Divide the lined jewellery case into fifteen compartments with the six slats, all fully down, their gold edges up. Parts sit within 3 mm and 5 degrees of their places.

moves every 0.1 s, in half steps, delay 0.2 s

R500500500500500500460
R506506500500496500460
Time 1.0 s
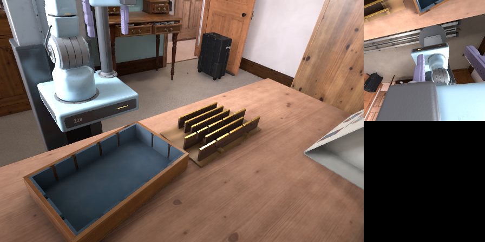C535 R467541396500600500424500435072e409474450

R517512502500490500460
R532522504500480500460
R547534505500470500469
R561546505500462500500
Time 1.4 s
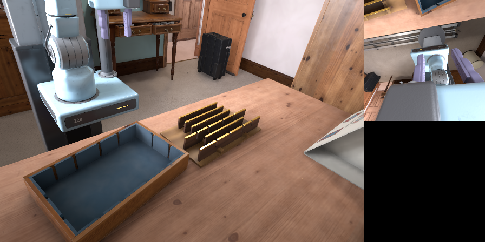C535 R471544396500600500430500429036e411474448

R576556508500452500500
R585562510500444500500
R591566510500442500500
R596570511500440498500
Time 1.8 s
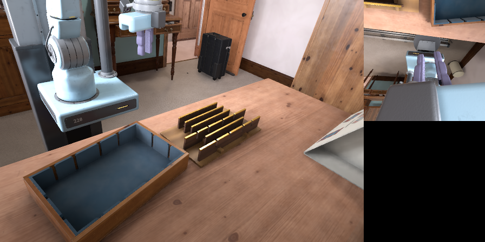C535 R489557398499600500464500407019e422477439

R598572510500440498500
R595570509500440498500
R595570509500440498500
R593568510498440500500
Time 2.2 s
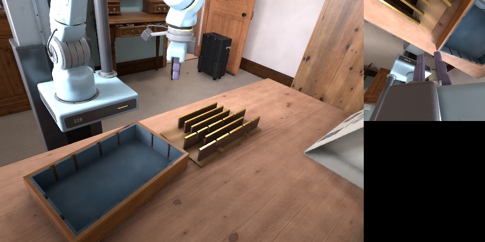C535 R508571400500600500504500400019e440484427

R596570511498438500500
R591570510500442498500
R580566507500450498500
R563556505500460498500
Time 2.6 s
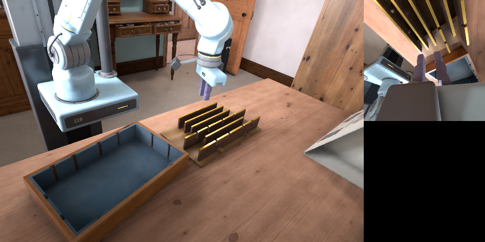C535 R528587403500600500547500412019e458497418

R549550504500470500500
R527536501500482500500
R513526501500492498500
R502514500500498498500
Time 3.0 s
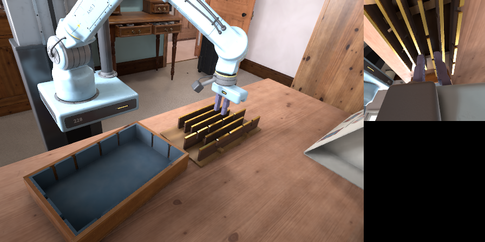C535 R539598404500600500567500426019e468507414

R500508500
R500504500
R500502500
hold
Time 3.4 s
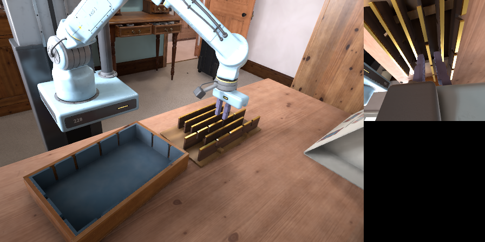C535 R539600404500600500567500426019e469508414

hold
hold
R499502496
R499506494
R499514494
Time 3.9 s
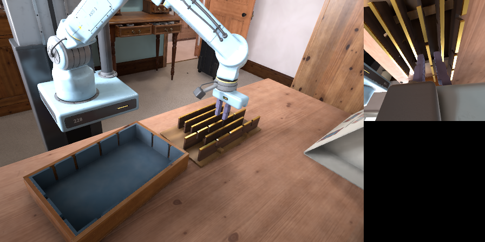C535 R539600404500600500567500426019e469508414

R500522498
R500528498
R501532498
R503526497
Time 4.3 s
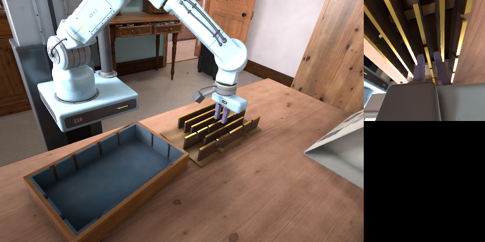C535 R539605403500600500567500426019e470510413

R501518498500500500482
R501508498
R502504500
hold
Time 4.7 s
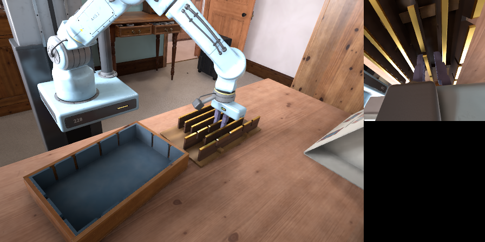C535 R539609402500600500567500426006e472512412

hold
hold
hold
hold
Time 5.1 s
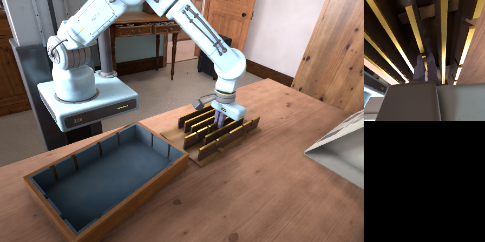C535 R539609402500600500567500426005e472512412

R500488500
R500472500
R500450500
R497436497
R481432482
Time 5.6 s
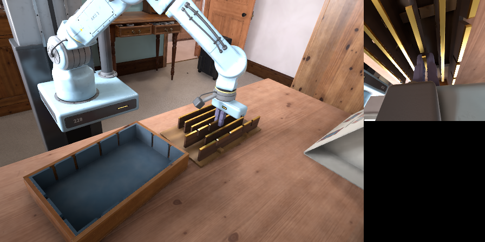C535 R540603402500600500567500426005e470510413

R462432462500498500500
R439452439500496500500
R423476424500494500500
R419492417500494500500
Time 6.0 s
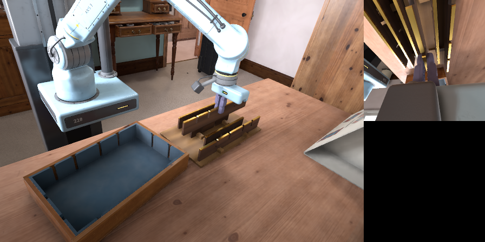C535 R534590397501600499568499427005e460502412

R417496416500494500500
R417500418500494502500
R417500418500494502500
R417500416500496500500
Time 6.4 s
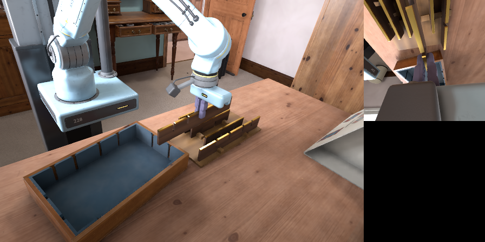C535 R516588378501600500571499430005e448498405

R419500417500496500500
R417500416500494500500
R420502419500494500500
R425504424500494500500
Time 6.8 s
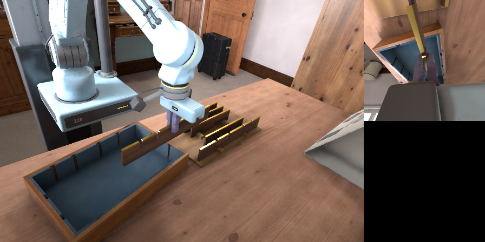C535 R495588357500600500575500434005e437497398

R434506434
R448510447498496500500
R462514462
R478516479
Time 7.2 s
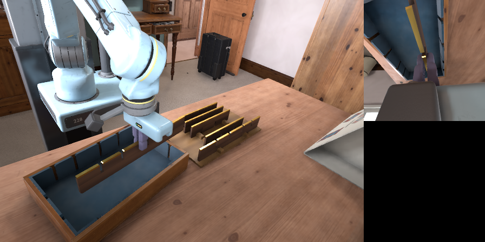C535 R481590343500600500577499436005e429499392

R492516492
R498512499
R500506500
hold
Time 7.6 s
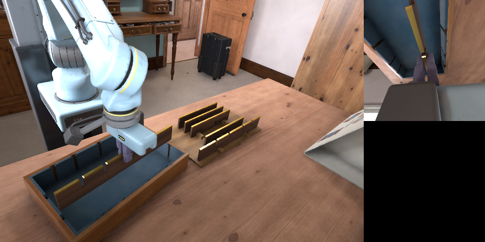C535 R478593340500600499577499437005e428500390

hold
hold
R502504500502500500500
R501506498
R501510498
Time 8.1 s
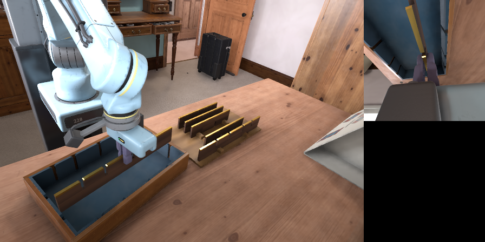C535 R478594340500600500577500437005e428501389

R502512500500498500500
R500516500
R500520500
R500532500
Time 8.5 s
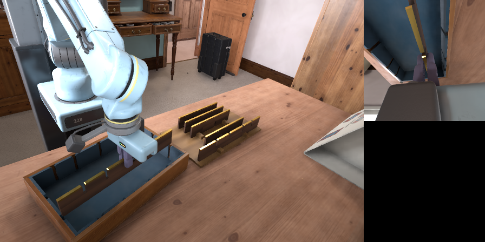C535 R478597339500600500578500437005e429502388

R500542500
R500544500
R500542500
R500534500
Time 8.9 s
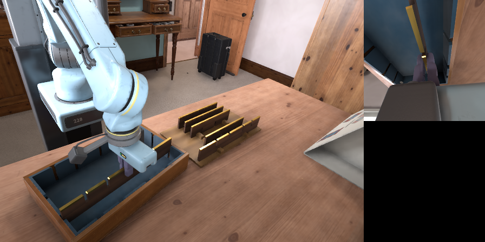C535 R478605339500600500578500437005e430506385

R500522500
R500510500
hold
hold
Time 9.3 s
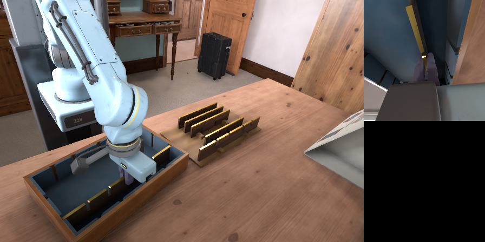C535 R478609339500600500578500437005e431508383

R500506500500500500512
hold
hold
hold
hold
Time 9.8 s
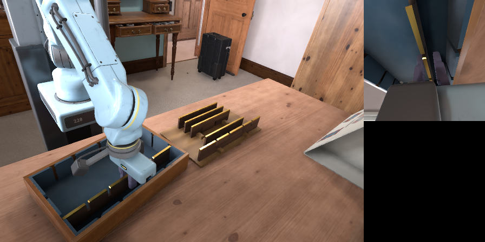C535 R478610339500600500578500437018e431508383

hold
R497486503
R495472505
R495456505
R503444505
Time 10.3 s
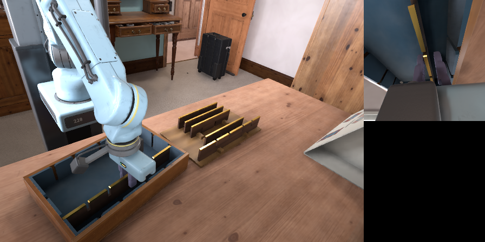C535 R477607340501600500578500437018e430506384

R530446521500502500500
R560462543500504500500
R583478558500506502500
R590488564500506502500
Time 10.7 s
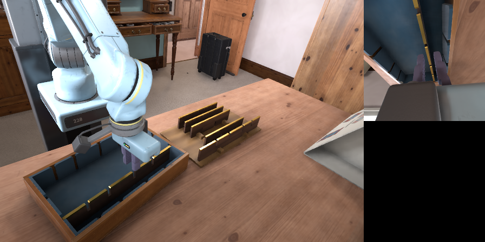C535 R484597345501600500577500436018e432501390

R595496567500506500500
R591500566
R593500565500504500500
R593500565500506500500
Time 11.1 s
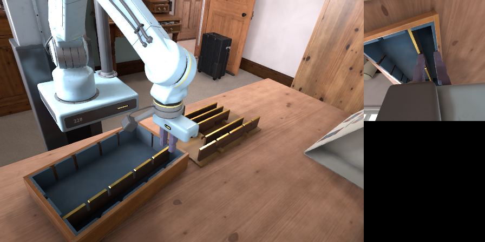C535 R504595359500600500574500433018e444502396

R593500565500506500500
R593500565500506498500
R590502564500506498500
R588500564500506500500
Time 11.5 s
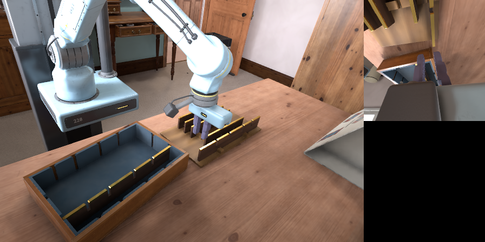C535 R525595374500600500571500430018e458506402

R584504561
R575506553500504500500
R558508541
R543512532500502500500
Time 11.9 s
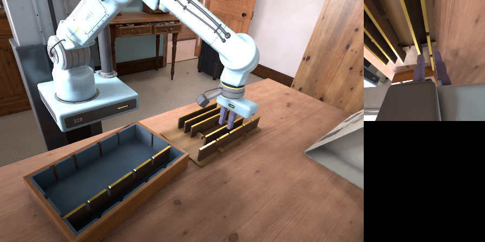C535 R544596389500600500568500427018e470513408

R525514516
R510514506500502498500
R500512502
R500506500500500500500
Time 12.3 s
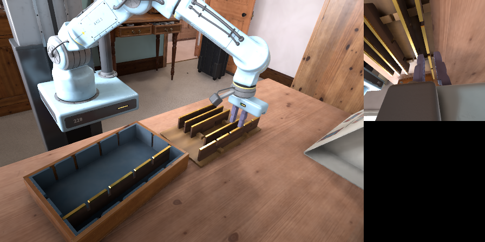C535 R549598392500600500567500426018e475517410

R500502498
hold
hold
hold
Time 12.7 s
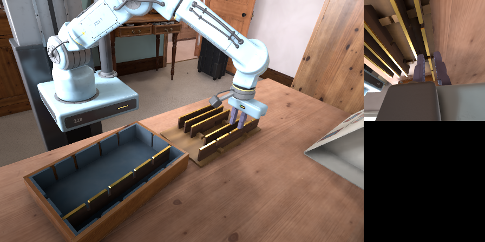C535 R549599392500600500567500426018e475517410

R500516498
R500530498
R500536498
R500534498
R501526498
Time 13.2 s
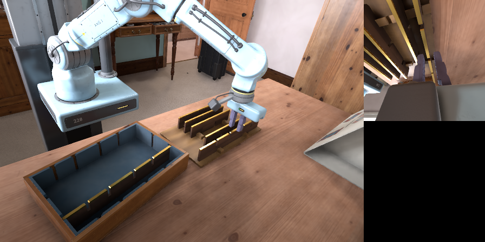C535 R549604392500600500567500426018e477520409

R503518497500500500482
R502508500
R500504500
hold
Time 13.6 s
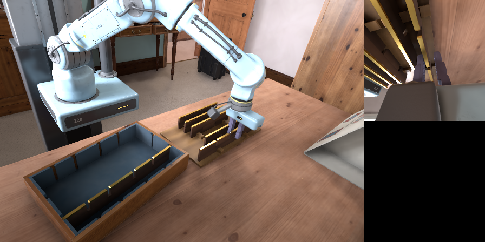C535 R549609391500600500567500426012e478522408

hold
R500488500
R500472500
R500450500
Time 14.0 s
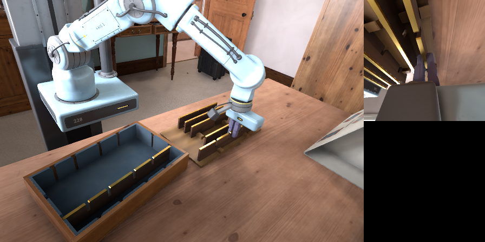C535 R549609391500600500567500426005e478521408

R498434499500502500500
R483428492500516500500
R469436483500532500500
R455456476500546500500
